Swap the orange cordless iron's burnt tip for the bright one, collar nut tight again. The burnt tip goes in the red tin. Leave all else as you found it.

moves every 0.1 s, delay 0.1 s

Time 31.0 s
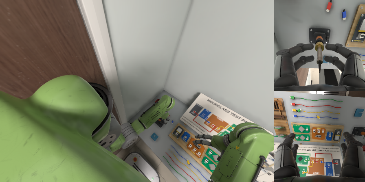C551 R604655268500600500426500567126t518426647i518574647m482574647r482426647e557618213 L552692329500600500564500423027t519521630i518478630m482479630r482521630e491635282

L497499505501541500500t500499500i500501500m500501500r500499500
L498499504501529500500t500497499i500505498m500505498r500495498
L498500502500518500500t500496497i500508495m500507496r500493495
L499499501500509500500t500492496i500512494m500512494r500488494
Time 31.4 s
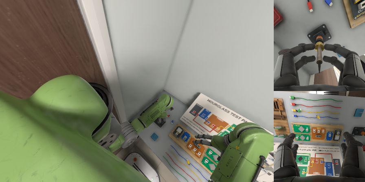C551 R604655268500600500426500567126t518426647i518574647m482574647r482426647e557618213 L551692331500600500515500401018t518517630i518483630m482483629r482517630e491633282

Lm500509496
Lt500493498i500511496m500507498r500494498
Lt500492498r500496500
L500499499500497500500t500491497i500512495m500503500
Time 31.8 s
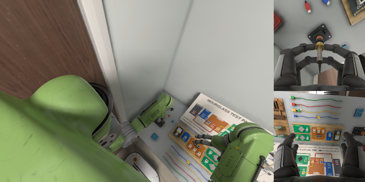C551 R604655268500600500426500567126t518426647i518574647m482574647r482426647e557618213 L551692331500600500510500401014t518515629i518485629m482493625r482507625e491633282

L500500497500485500500i500513494m500503499r500496499
Re500501501 L501500495500471500500m500504499e499496498
L502500493500456500500
L504500492500445500500
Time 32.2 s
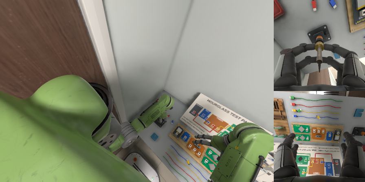C551 R604656268500600500426500567126t518426647i518574647m482574647r482426647e557620213 L552693330500600500539500408014t518515630i518485630m482493626r482506626e491633282

L506500493500440500500
L507500494500440500500
L508500496500440500500
L509500498500439499500
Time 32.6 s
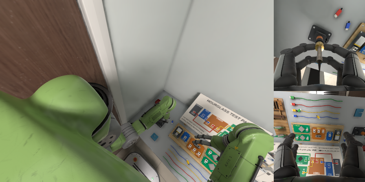C551 R604656268500600500426500567126t518426647i518574647m482574647r482426647e557620214 L554693327500600500595501470014t518515630i518485630m482494627r482506626e492636282

L509500501500439499500
L508500503500440500500
L507500504500440500500
L506500506500439499500
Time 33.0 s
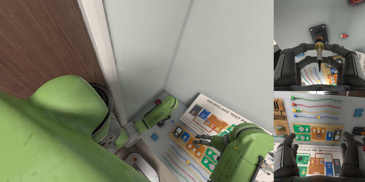C551 R604656268500600500426500567126t518426647i518574647m482574647r482426647e557620214 L558693328500600500584500555014t518515630i518485630m482494627r482506626e495638284

L504500507500439499500
L502500508500439500500
L500500509500440500500
L498500509500440499500
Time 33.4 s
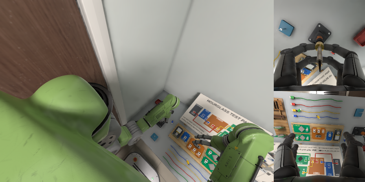C551 R604656268500600500426500567126t518426647i518574647m482574647r482426647e557620213 L560693331499600500510500600014t518515630i518485630m482494627r482506626e498640286

L496500508500440499500
L494500507500439500500
L492500506500439500500
L491500504500440500500
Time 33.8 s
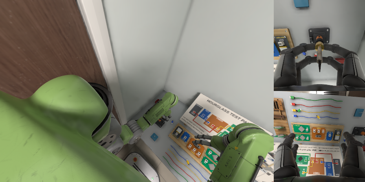C551 R604656268500600500426500567126t518426647i518574647m482574647r482426647e557620213 L559693335500600500429500570014t518515630i518485630m482494627r482506626e499642288

L490500502500440500500
L490500500500439500500
L490500498501439500500
L490500497501441500500
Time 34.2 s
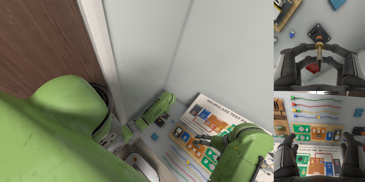C551 R604656268500600500426500567126t518426647i518574647m482574647r482426647e557620213 L555693336500600500401500489014t518515630i518485630m482494627r482506626e497644288

L492500496500449500500
L494500495500459500500t500493497i500510496m500503499r500497499
L496500496500471500500t500498499i500504499m500501500r500499500
L498500497500483500500t500501500i500499500m500499500r500501500
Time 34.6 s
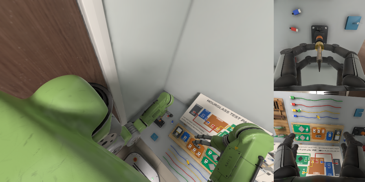C551 R604656268500600500426500567126t518426647i518574647m482574647r482426647e557620213 L552693335500600500431500428014t518515630i518484630m482494627r482506627e495646286

L499500499500497500500t500502500
L500500501500510500500t500502500i500498500m500498500r500502500
L502500502500523500500t500502500i500498500m500497500r500503500
L504499503500534500500t500505500i500495500m500492501r500508501
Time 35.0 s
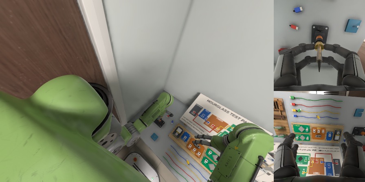C551 R604656268500600500426500567126t518426647i518574647m482574647r482426647e557620213 L552693335500600500433500426018t518517631i518483631m482492627r482508627e495646286

L506499503500546500500i500494500m500489502r500511502
L508499502501554500500m500490503r500510503
L508499500501558500500i500499500m500493502
L508499499500559500500i500501500r500504502
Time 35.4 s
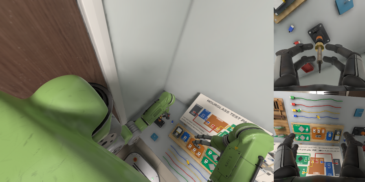C551 R604656268500600500426500567126t518426647i518574647m482574647r482426647e557620213 L555693336500600500400500491029t518522631i518477631m482482629r482518629e497645287

L508499497500559500500m500498501
L508499495500559500500
L506499493500559500500
L505499492500559500500
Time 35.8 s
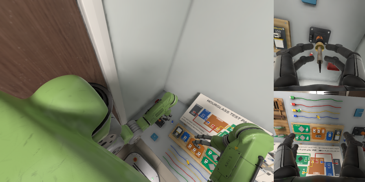C551 R604656268500600500426500567126t518426647i518574647m482574647r482426647e557620213 L559693335500600500428500570028t518522631i518478631m482479631r482521631e499643288

L503500491500559500500
L501500491500559500500
L499499491500559500500
L497500490500559500500
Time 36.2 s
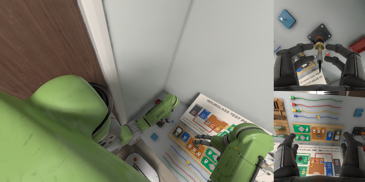C551 R604656268500600500426500567126t518426647i518574647m482574647r482426647e557620213 L560693331500600500507500600028t518522631i518478631m482479631r482521631e498641287

L495499491500559500500
L494499492500559500500
L492499494500559500500
L491500495500559500500
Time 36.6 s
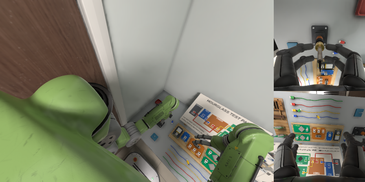C551 R604656268500600500426500567126t518426647i518574647m482574647r482426647e557620213 L558693328500600500581500559028t518522631i518478631m482479631r482521631e496640284

L490500497500558500500
L490500499500558500500
L491499501500559500500
L491500503500559500500
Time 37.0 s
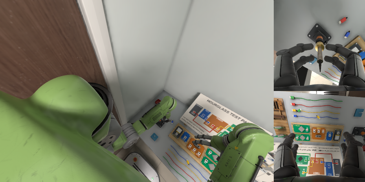C551 R604656268500600500426500567126t518426647i518574647m482574647r482426647e557620213 L555693327500600500597500477028t518522631i518478631m482479631r482521631e493638282

L492500505500559500500
L493500506500558500500t500497500i500503500m500503500r500497500
L495499506500550500500t500494500i500508500m500505500r500495500
L496499505501541500500i500507500m500505500
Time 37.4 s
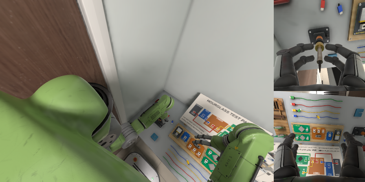C551 R604656268500600500426500567126t518426647i518574647m482574647r482426647e557620213 L552693329500600500547500412025t518520631i518479631m482480631r482520631e491635282

L498499503501529500500m500505500r500495500
L498500502500518500500t500502500i500500499m500505500r500495500
L499500501500509500500t500502500i500501499m500502500r500498500
Lt500499498i500506497m500504498r500497498
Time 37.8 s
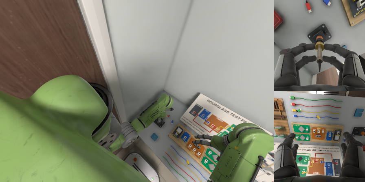C551 R604656268500600500426500567126t518426647i518574647m482574647r482426647e557620213 L551693331500600500511500401019t518518631i518483631m482486631r482514631e491634282

Lt500494496i500511495m500507495r500493495
Lt500492496i500513494m500510494r500490494
L500499498500497500500i500512494
L500498496500485500500t500492497i500514494m500506498r500494498
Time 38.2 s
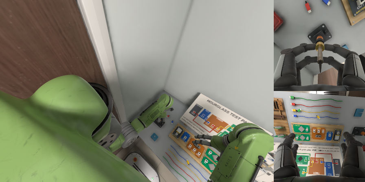C551 R604656268500600500426500567126t518426647i518574647m482574647r482426647e557620213 L551693331500600500510500401015t518516629i518486630m482492627r482508627e491634282

L501499494500471500500t500492497
L503499492500456500500i500514493
L504499491500445500500r500495498
L506499492500441500500
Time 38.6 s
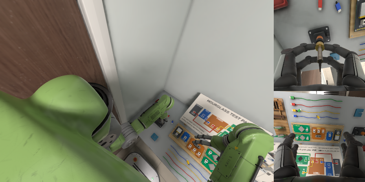C551 R604656268500600500426500567126t518426647i518574647m482574647r482426647e557620213 L552693329500600500557500418014t518516630i518485631m482494627r482507627e491635282

L508499494500440500500
L509499496500439499500
L509499498500439499500
L509499500500440500500
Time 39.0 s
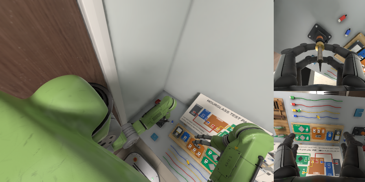C551 R604656268500600500426500567126t518426647i518574647m482574647r482426647e557620213 L555693327500600500600500492014t518516630i518486631m482494627r482506627e492638282

L509499502500440500500
L508498505500439500500
L506498506500439500500i500513493m500504498r500497498
L504498508501440500500t500493496
